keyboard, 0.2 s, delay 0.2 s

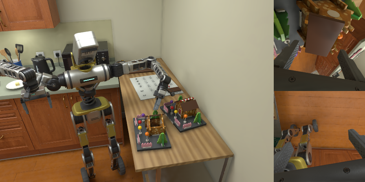R -561 612 875, 0 100 0, -91 0 -41, 110. L 103 764 1060, -35 71 -60, 7 -62 -78, 78. Base. Camera 914, -2 51 86, 100 3 0

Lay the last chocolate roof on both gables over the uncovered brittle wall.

L> d20 f3 w46 i4 q3 l4 z6
